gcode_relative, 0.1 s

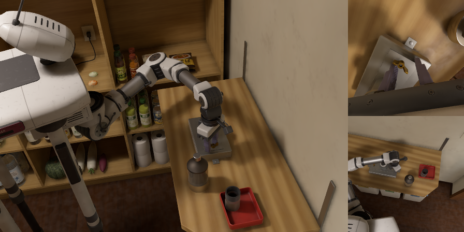R 611 -249 56, 0 0 -100, -90 -44 0, 38. Base. Camera 143 -1058 1007, 29 71 -65, 89 -44 -8

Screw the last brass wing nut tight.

G91 G1 X-0.5 Y-0.8 Z10.6 A0.3 B-0.1 C0.4 S43.7
